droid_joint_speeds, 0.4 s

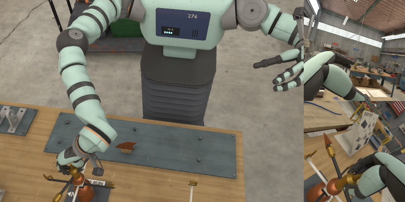R joints 99 38 -98 56 116 -115 155, 631 -256 218, 0 0 -100, 16 -99 0, 18, tips 12 24 104, 21 55 105, 5 54 105. L joints 55 77 -10 115 87 -43 93, 506 197 565, 34 -89 -29, -88 -20 -42, 81, tips 13 10 103, 18 -89 104, 3 -89 105. Torso joints 283. Base. Camera 943 23 997, -61 -9 -79, -15 99 0

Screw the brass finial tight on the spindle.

[-0.01, 0.05, 0.02, 0.08, -0.07, 0.06, -0.08, 0.79, -0.006, -0.037, 0.011, 0.004, 0.018, 0.006, 0.001, 0.018, 0.008, 0.00, 0.00, 0.00, 0.00, 0.00, 0.00, 0.00, 0.00, 0.000, 0.000, 0.000, 0.000, 0.000, 0.000, 0.000, 0.000, 0.000, 0.000, 0.000, 0.000, 0.000]
